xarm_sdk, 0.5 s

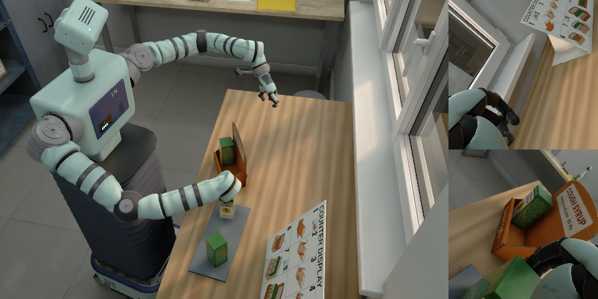R 517 -9 111, 0 0 -100, -24 97 0, 47, tips 13 8 105, 18 68 105, 4 67 106. L 534 341 260, 9 -6 -99, -86 50 -10, 31, tips 12 -9 91, 13 -69 91, 5 -37 62. Base. Camera 849 -740 1161, -30 63 -71, 91 40 -2
right.set_servo_cartesian([516.8, -8.7, 110.7, 179.8, 0.0, -166.1])
right.set_gripper_position(496)
right.move_thumb(13.2, 7.9, 105.1)
right.move_index(18.0, 67.9, 105.4)
right.move_middle(3.5, 67.1, 106.0)
left.set_servo_cartesian([533.8, 340.6, 260.4, -174.0, -0.2, -120.1])
left.set_gripper_position(325)
left.move_thumb(12.5, -9.4, 90.8)
left.move_index(12.7, -69.1, 91.4)
left.move_middle(5.5, -36.6, 62.2)
base.move(0.0, 0.0, 0.0)

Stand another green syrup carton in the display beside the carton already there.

right.set_servo_cartesian([513.7, -7.3, 137.8, 179.9, -0.1, -167.6])
right.set_gripper_position(324)
right.move_thumb(12.9, 19.3, 103.8)
right.move_index(17.9, 58.8, 104.5)
right.move_middle(3.5, 62.4, 104.2)
left.set_servo_cartesian([533.8, 340.7, 260.4, -174.0, -0.3, -120.1])
left.set_gripper_position(321)
left.move_thumb(12.4, -9.2, 90.4)
left.move_index(12.4, -69.2, 91.4)
left.move_middle(5.5, -36.6, 62.3)
base.move(-0.1, -0.2, 0.0)
